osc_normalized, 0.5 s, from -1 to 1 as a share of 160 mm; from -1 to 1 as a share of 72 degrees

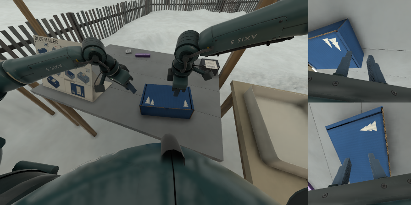R 463 -44 146, 30 -1 -95, -95 2 -30, 40. L 455 166 132, 28 -29 -92, 53 84 -11, 35. Base. Head 7 49. Camera 107 10 454, 65 8 -75, 13 -99 0

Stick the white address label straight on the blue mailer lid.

[0.646, -0.550, -0.024, -0.013, -0.220, -0.019, 0.27, 0.464, -0.122, 0.014, 0.138, 0.228, 0.325, 0.36, 0.000, 0.000, 0.000, 0.000, 0.000]
